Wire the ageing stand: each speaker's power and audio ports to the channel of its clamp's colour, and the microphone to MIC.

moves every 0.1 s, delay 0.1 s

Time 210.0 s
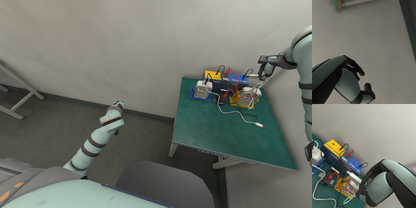C554 R602578337506600498542500591000t514532591i516544592m505538554e613580264 L439625337426550545441486420012t514478590i514443592m505464562e413620246 E514549

hold
hold
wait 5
B501501500
B504507499
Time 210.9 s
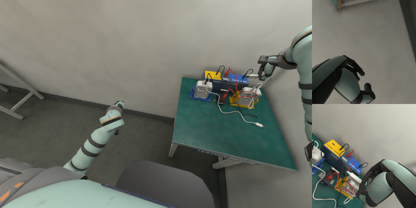C554 R602578337506600498542500591000t514532591i516544592m505538553e613580264 L440625337426550545441487420012t514478590i514443592m505464562e413620246 E514549

B509517498
B515527497
B521537497
B526545496
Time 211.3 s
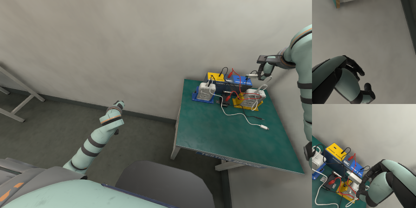C554 R601578338506600498542499591000t514532591i516544592m505538553e611580266 L439625338426550545442487420012t514478590i514443592m505464562e412620248 E514549

B529550495
B530552495
B530553495
B529551495
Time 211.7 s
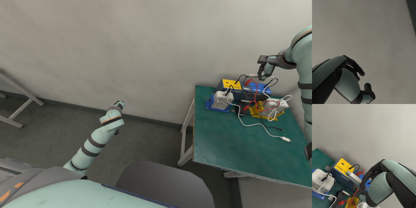C554 R602578337506600497542500591000t514532591i516544592m505538553e616580261 L440625337427551545441486420012t514478590i514443592m505464562e416620243 E514549

B526546495
B522540496
B518531497
B512521498
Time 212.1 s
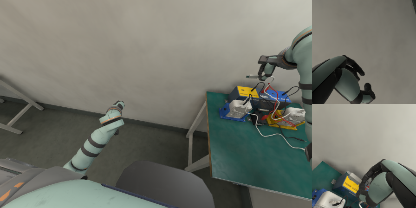C554 R602578337507600497542500591000t514532591i516544592m505538553e616580261 L440626337427551545441487420012t514478590i514443592m505464562e416620243 E514549

B506510499
hold
hold
hold
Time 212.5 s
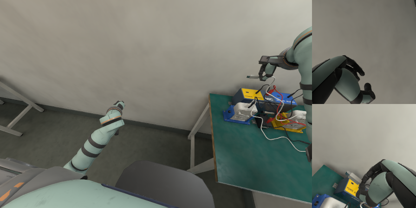C554 R603578336506600498542500591000t514532591i516544592m505538553e614580263 L440625337427550545441487420012t514478590i514443592m505464562e414620245 E514549

hold
hold
hold
hold
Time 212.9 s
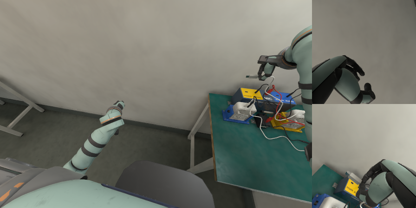C554 R602578337506600497542500591000t514532591i516544592m505538553e613580264 L440625337427551545441486420012t514478590i514443592m505464562e414620246 E514549

hold
hold
hold
hold
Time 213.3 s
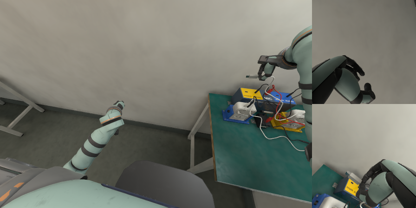C554 R602578337506600498542500591000t514532591i516544592m505538553e613580264 L439625337426550545441487420012t514478590i514443592m505464562e413620246 E514549

hold
hold
hold
hold
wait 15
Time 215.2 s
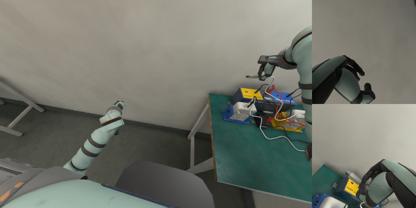C554 R602578337506600498542500591000t514532591i516544592m505538553e613580264 L440625337426550545441486420012t514478590i514443592m505464562e413620246 E514549

hold
hold
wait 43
R502499501498500496500
R505500504497500492500
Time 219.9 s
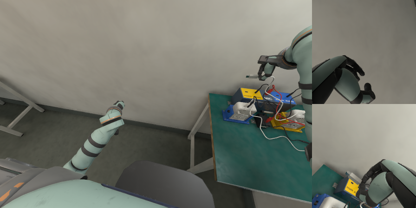C554 R602578337506600498542500591000t514532591i516544592m505538553e613580264 L440625337426550545441486420012t514478590i514443592m505464562e413620246 E514549

R508502506495500488500
R510503508494500485500
R510503508494500484500
R510503508493500484500
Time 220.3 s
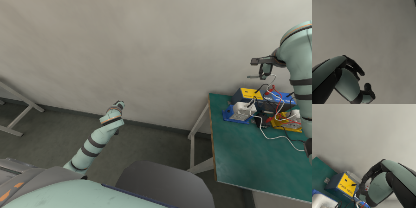C554 R606579340523597490542499591000t514532591i516544592m505538553e612578267 L440625337426550545441486420012t514478590i514443592m505464562e413620246 E514549

R510503508493500483500
R510503508493500483500
R511504508493500484500
R511504508494499484500
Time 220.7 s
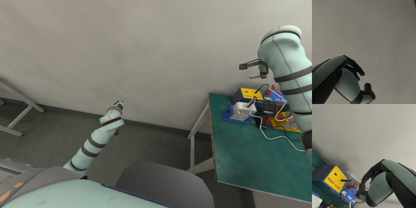C554 R612581344547586479542499591000t514532591i516544592m505538553e610575271 L440625337426550545441486420012t514478590i514443592m505464562e413620246 E514549

R511505508494499484500
R511507508493500484500
R510512508493500484500
R510516507494499483500
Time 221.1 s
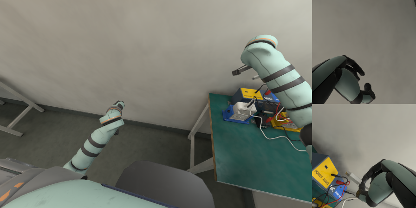C554 R618584348566569471541499591000t514532591i516544592m505538553e608572274 L440625337426550545441487420012t514478590i514443592m505464562e413620246 E514549

R510521506494499483500
R509525506494500484500
R508527506494500486500
R507526504495499489500
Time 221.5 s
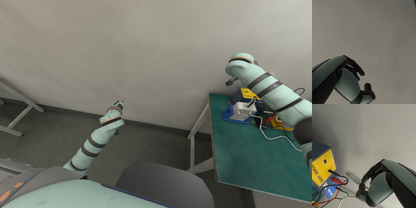C554 R623593351582546465540498591000t514532591i516544592m505538553e605573276 L440625337426550545441486420012t514478590i514443592m505464562e413620246 E514549

R504520502496499492500
R502513501498500494500
R501506500499500497500
hold
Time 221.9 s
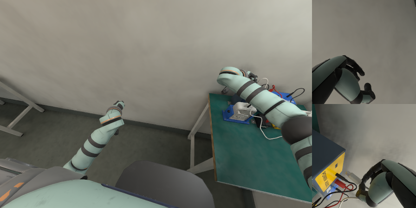C554 R625602353587532463540498592000t514532591i516544592m505538553e601575278 L440625337426550545441486420012t514478590i514443592m505464562e413620246 E514549

hold
hold
hold
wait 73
R500502499
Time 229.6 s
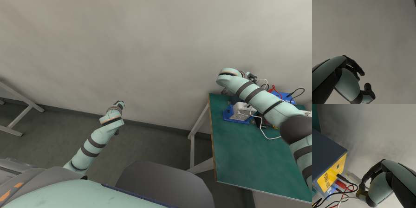C554 R626603353587531463540498592000t514532591i516544592m505538553e600575278 L440625337426550545441486420012t514478590i514443592m505464562e413620246 E514549

R500507499500501500500
R499507499500502500500
R499505498
hold
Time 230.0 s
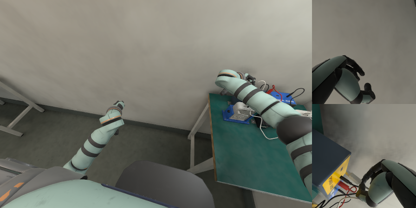C554 R625606353587531461541498591000t514532591i516544592m505538553e599576279 L440625337426550545441486420012t514478590i514443592m505464562e413620246 E514549

hold
R500498499
hold
hold
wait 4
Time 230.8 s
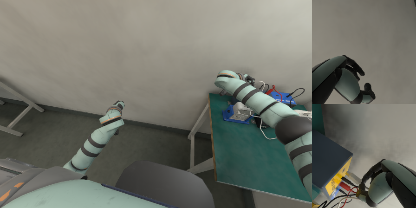C554 R625607353587531461541498591000t514532591i516544592m505538553e598577279 L440625337426550545441487420012t514478590i514443592m505464562e413620246 E514549

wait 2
R500501499
R501503499500501501500
R500502499
R499501499
R500501499
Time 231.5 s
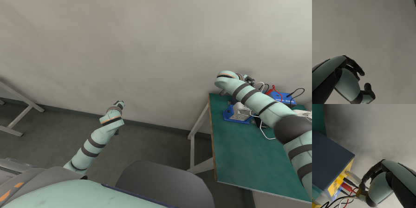C554 R626608353586532461542499591000t514532591i516544592m505538553e598577279 L440625337426550545441486420012t514478590i514443592m505464562e413620246 E514549

R499501499
R497501500
R496501501e496497504
hold
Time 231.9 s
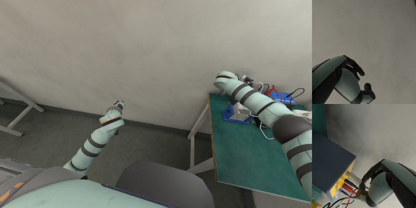C554 R625609353586532460542498591000t514532591i516544592m505538553e597577280 L440625337427550545441487420012t514478590i514443592m505464562e413620246 E514549

R498500500
hold
R499500499
hold
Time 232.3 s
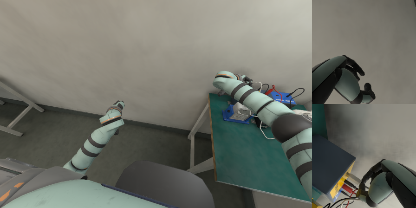C554 R624609354586532460542498591000t514532591i516544592m505538553e597577281 L440625337427550545441487420012t514478590i514443592m505464562e414620246 E514549

hold
hold
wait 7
R499503499
R499506499
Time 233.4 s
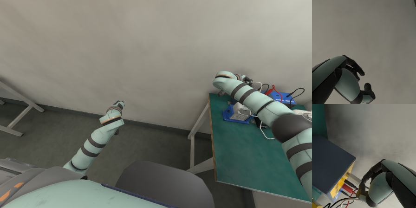C554 R624609354586532460542498591000t514532591i516544592m505538553e597577281 L440625337427550545441487420012t514478590i514443592m505464562e414620246 E514549

R499507499
R499508499
R500509499
R500507500
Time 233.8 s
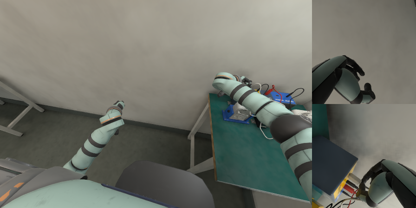C554 R625610354586532460542498591000t514532591i516544592m505538553e596577281 L440625338427551545441487420012t514478590i514443592m505464562e414620247 E514549

R500508499
hold
hold
R501504499
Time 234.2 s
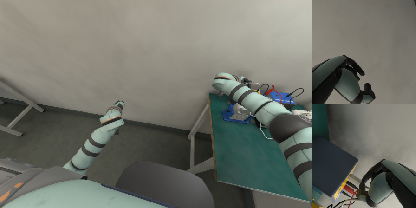C554 R625611354586531461542498591000t514532591i516544592m505538553e596577282 L440625338427551545441487420012t514478590i514443592m505464562e414620247 E514549

R501500499
R501498498
R501496498
R501495498
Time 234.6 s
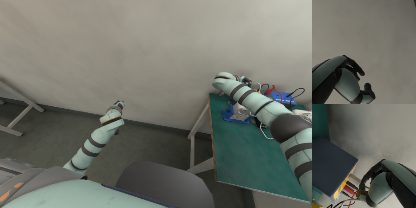C554 R624610353586532461542499591000t514532591i516544592m505538553e596577280 L440625337427551545441486420012t514478590i514443592m505464562e414620246 E514549

hold
hold
hold
R499497498
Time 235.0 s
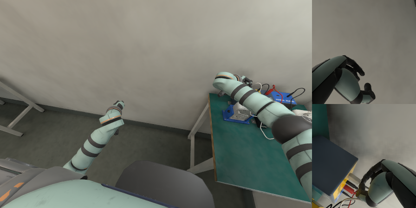C554 R624610353586532460542499591000t515532591i516544592m505538553e596577280 L439625337426550545441486420012t514478590i514443592m505464562e413620245 E514549

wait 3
Rm500500499
Rt502515490i503487489m500500501
Rt501504496i501498496m500501503
Rt500495499i499508499m500499506
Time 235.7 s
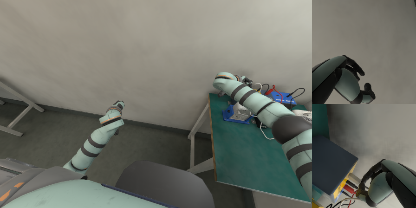C554 R624610353586532461542499591000t515532591i516544592m505538553e597577279 L439625337426550545441486420012t514478590i514443592m505464562e413620245 E514549

R499498499t500493500i499510500m500500505
Rt499492501i498510501m500500505
Rt499496501i499505501m500500502
Rt500499500i500501500m500499503
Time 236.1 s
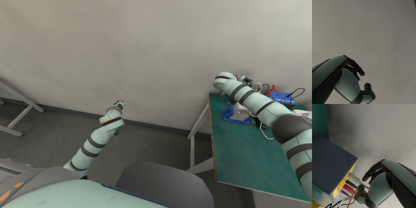C554 R625610353586532461542498591006t515526590i515553592m505538559e597577280 L440625337427550545441487420012t514478590i514443592m505464562e413620246 E514549

Ri500499500m500500501
R496495500m500500501
R490491503t500498500i500501500m500500501
R484489503t500497500i500503500
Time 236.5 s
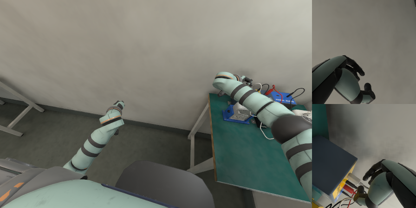C554 R623609354586532461542498591008t515525590i515554592m505537562e595577281 L439625337426550545441486420012t514478590i514443592m505464562e413620246 E514549

R480487500
R474486495
R467485490
R465484487
